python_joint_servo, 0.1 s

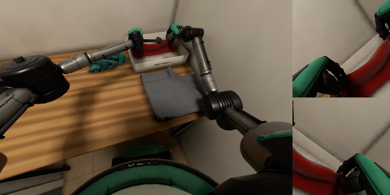R joints 53 15 -10 68 27 -43 -8, 775 -238 88, 48 8 -87, 86 14 49, 3, tips 15 44 122, 22 61 126, 4 62 127, -13 52 122, -27 54 109. L joints 85 8 -86 64 11 -55 79, 740 -42 90, 50 -1 -87, -87 4 -50, 1, tips 17 -44 122, 22 -61 127, 5 -59 126, -13 -51 121, -27 -54 109. Torso joints 201. Base. Head -7 49. Camera 151 -9 432, 51 -8 -86, -12 -99 2
right.servo_j([0.921, 0.265, -0.173, 1.194, 0.463, -0.755, -0.134])
right.gripper.move(0.003)
right.move_thumb(0.015, 0.044, 0.122)
right.move_index(0.022, 0.061, 0.126)
right.move_middle(0.004, 0.062, 0.127)
right.move_ring(-0.013, 0.052, 0.122)
right.move_little(-0.027, 0.054, 0.109)
left.servo_j([1.488, 0.140, -1.498, 1.110, 0.190, -0.955, 1.371])
left.gripper.move(0.001)
left.move_thumb(0.017, -0.044, 0.122)
left.move_index(0.022, -0.061, 0.127)
left.move_middle(0.005, -0.059, 0.126)
left.move_ring(-0.013, -0.051, 0.121)
left.move_little(-0.027, -0.054, 0.109)
torso.move(0.201)
base.move(0.000, 0.000, 0.000)
head.move(-0.119, 0.851)

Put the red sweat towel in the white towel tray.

right.servo_j([0.902, 0.276, -0.174, 1.222, 0.458, -0.810, -0.118])
right.gripper.move(0.000)
right.move_thumb(0.020, 0.074, 0.103)
right.move_index(0.019, 0.035, 0.115)
right.move_middle(0.004, 0.047, 0.120)
left.servo_j([1.482, 0.142, -1.492, 1.128, 0.246, -0.984, 1.334])
left.gripper.move(0.000)
left.move_thumb(0.020, -0.077, 0.103)
left.move_index(0.019, -0.036, 0.115)
left.move_middle(0.005, -0.046, 0.120)
left.move_ring(-0.013, -0.052, 0.121)
